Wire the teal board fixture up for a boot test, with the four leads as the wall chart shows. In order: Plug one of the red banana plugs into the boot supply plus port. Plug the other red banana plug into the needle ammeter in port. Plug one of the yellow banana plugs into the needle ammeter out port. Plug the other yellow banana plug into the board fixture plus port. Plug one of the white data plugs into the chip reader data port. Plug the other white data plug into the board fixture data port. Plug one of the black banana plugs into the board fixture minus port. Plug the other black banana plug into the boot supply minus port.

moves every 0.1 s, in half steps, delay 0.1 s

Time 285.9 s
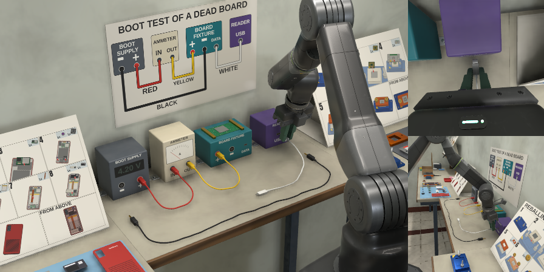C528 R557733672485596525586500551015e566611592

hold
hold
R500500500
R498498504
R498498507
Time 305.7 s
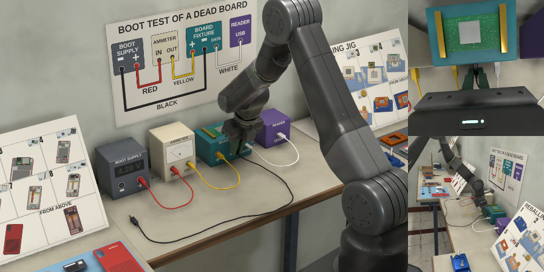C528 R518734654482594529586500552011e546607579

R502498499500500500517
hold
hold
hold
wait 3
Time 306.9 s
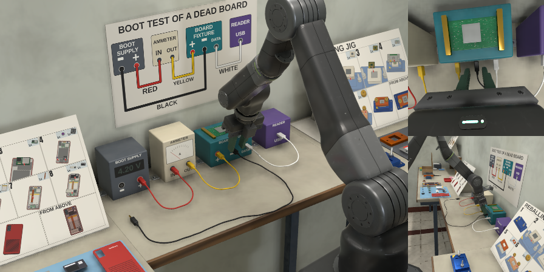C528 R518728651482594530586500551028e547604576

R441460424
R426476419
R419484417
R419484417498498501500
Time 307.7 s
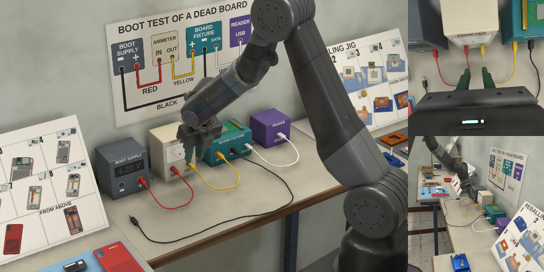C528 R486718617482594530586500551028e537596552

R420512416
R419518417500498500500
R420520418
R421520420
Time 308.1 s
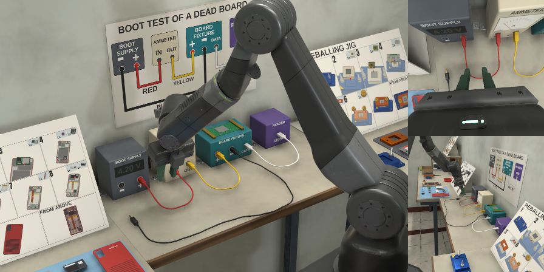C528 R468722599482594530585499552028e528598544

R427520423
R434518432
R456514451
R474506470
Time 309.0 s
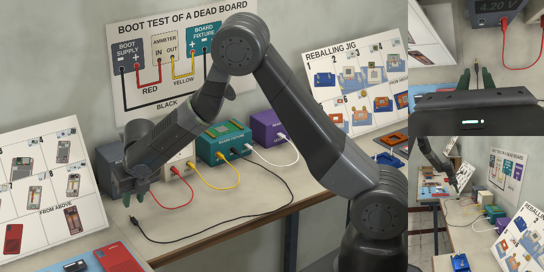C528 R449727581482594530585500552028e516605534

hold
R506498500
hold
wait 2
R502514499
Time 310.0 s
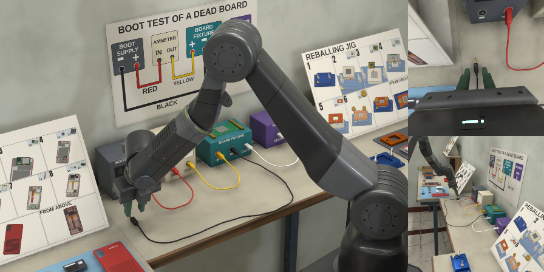C528 R450736581482594530585500552028e512609535

R504532499498498501500
R503512500
hold
hold
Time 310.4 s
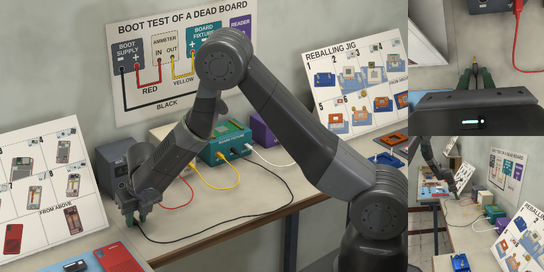C528 R450742581482594529585500553028e508613537

hold
R502498499500500500472
hold
hold
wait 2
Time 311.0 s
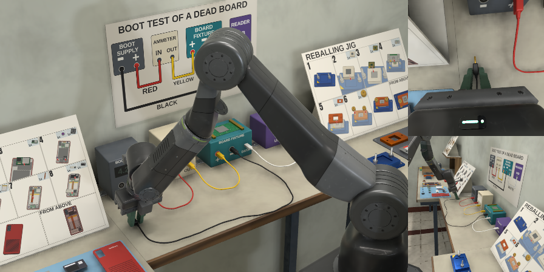C528 R450742581482594529585500553011e508613537

hold
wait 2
R503476500
R502454506
R499450533500502500500
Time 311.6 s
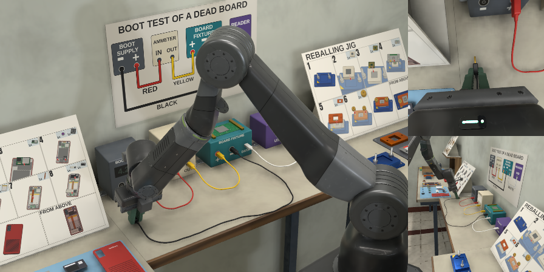C528 R450739581482594529585500553011e509612536

R492462562
R482480581500502500500
R476494583
R478500563
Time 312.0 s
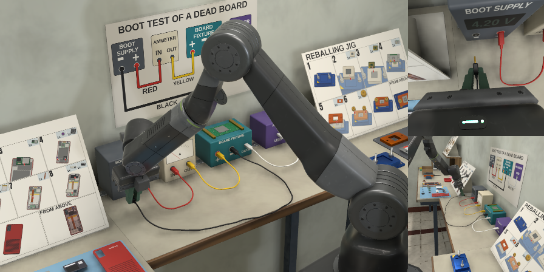C528 R447733595482594529586500552011e512611541

R484500540
R494498518
R500498506
hold
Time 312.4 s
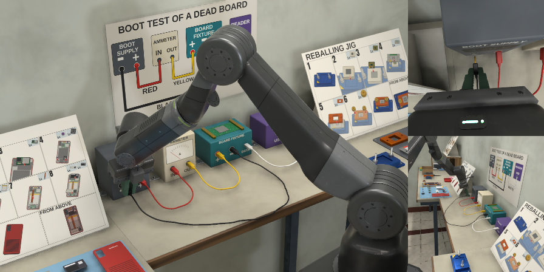C528 R444733603482594529586500552011e509615546

R502498499
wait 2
R501498502
R501498504
R498500507
R497500508
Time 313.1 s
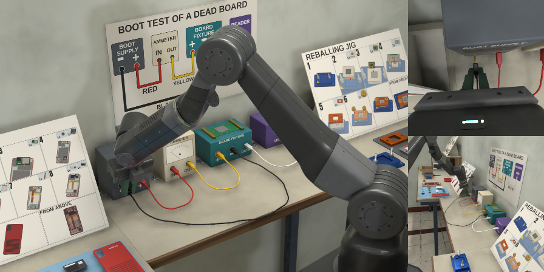C528 R443733603482594529586500552011e509616547

R497498508
R497496508
R498498510
R498498510
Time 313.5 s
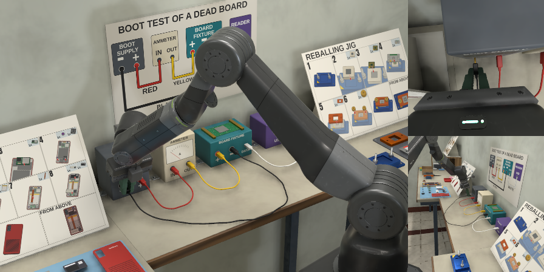C528 R442733605482594529586500552011e509617548

R496498511
R495498512
R496498511
R495498512
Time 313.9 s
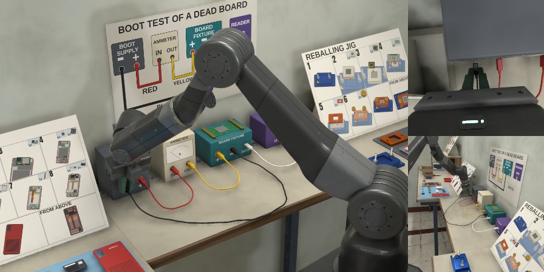C528 R442733606483594529586500552011e508618548

R492500515
R491500518
R493500516505500503500
R495500515511500507500
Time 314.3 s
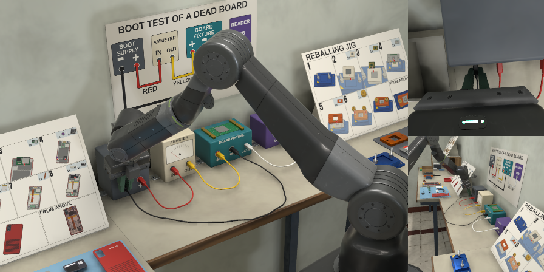C528 R441733607483594528586500552011e508619549

R495500512
R497498508503500503500
R500498503497500500500
hold
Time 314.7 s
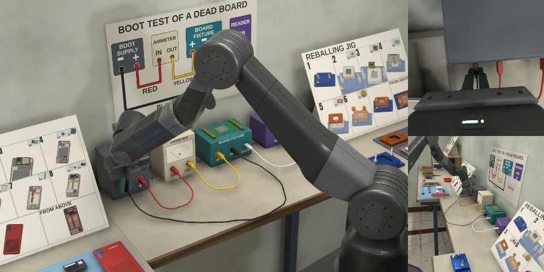C528 R441733607482593531586500552011e508618549

hold
hold
R503498500500500500500
hold
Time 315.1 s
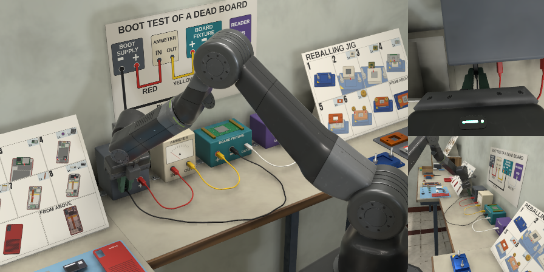C528 R441733607482594530586500552011e508618549

hold
hold
R503498500500500500517
hold
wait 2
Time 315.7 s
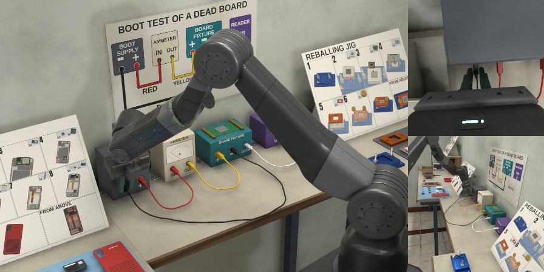C528 R441733607482594530586500552025e508618549

hold
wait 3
R506478495501500502500
R511454488
R528428474
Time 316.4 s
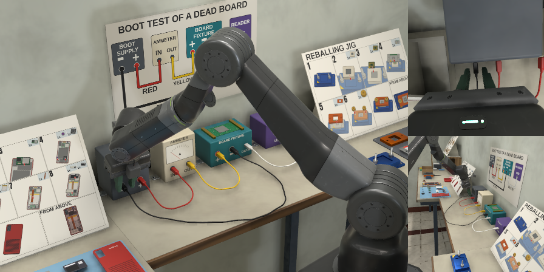C528 R441731606482594530586500552028e509617548

R546412461
R560406454
R568412450
R566420454
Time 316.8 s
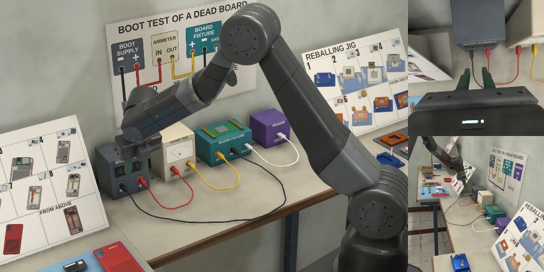C528 R451712598481593530586500552028e521603541

R560428459
R545448470
R528468481
R513486491
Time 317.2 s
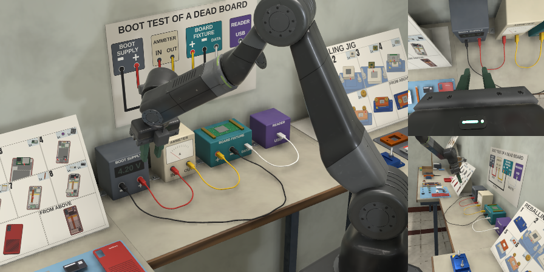C528 R462699590482594530586500552028e536591533

hold
hold
hold
hold
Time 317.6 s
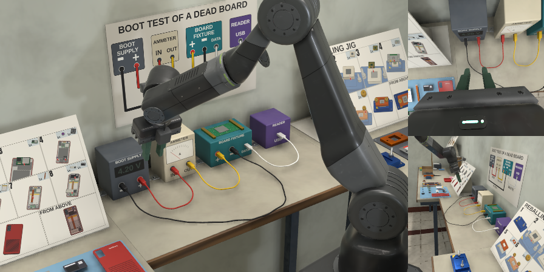C528 R463698589482594530586500552028e538590533

hold
hold
hold
hold
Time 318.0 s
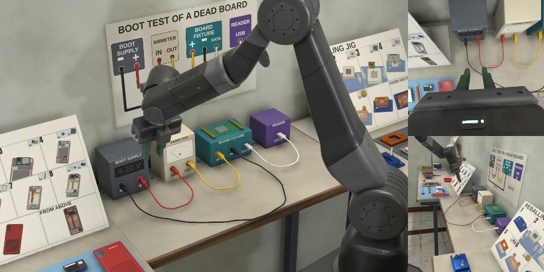C528 R463698589482594530586500552028e538590533

done
